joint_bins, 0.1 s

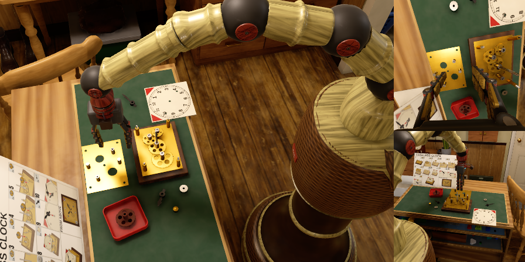R joints 0 49 20 58 0 54 -96, 779 0 121, -2 -1 -100, -99 -10 2, 72. Torso joints 385. Base. Camera 556 718 1220, -3 -57 -82, -100 1 3

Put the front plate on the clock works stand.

126 140 124 117 129 131 125 207 128 128 128 128
